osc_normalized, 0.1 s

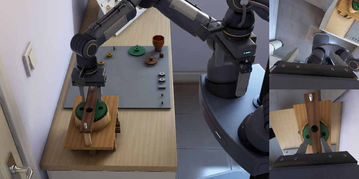R 582 -145 189, 0 0 -100, 95 -32 0, 46. L 268 220 493, 0 0 -100, 0 -100 0, 110. Base. Camera 653 864 1070, -17 -74 -65, -97 25 -4

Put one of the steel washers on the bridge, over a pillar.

[-0.135, -0.019, 0.012, 0.001, 0.001, -0.131, 0.16, -0.003, 0.001, 0.000, 0.000, 0.000, 0.000, -1.00, 0.000, 0.000, 0.000]
